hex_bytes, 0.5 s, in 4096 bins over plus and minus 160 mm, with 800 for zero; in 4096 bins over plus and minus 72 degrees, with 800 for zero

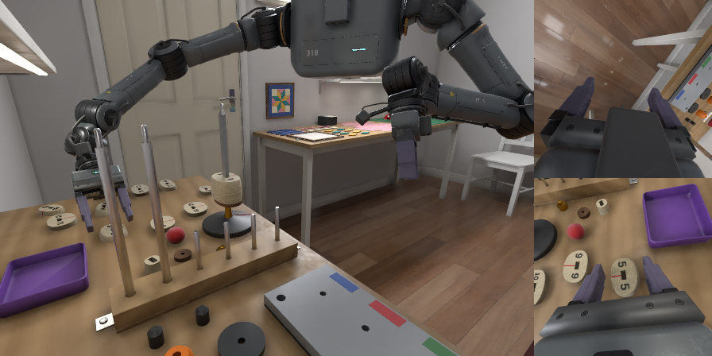R -341 260 534, 46 67 -58, -79 0 -62, 65. L 299 175 558, 2 93 -36, -51 -30 -81, 94. Base. Camera 297, 0 31 95, 100 2 0

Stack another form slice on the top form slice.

7567FE8A07F17FC802582800800800800800800000800800800
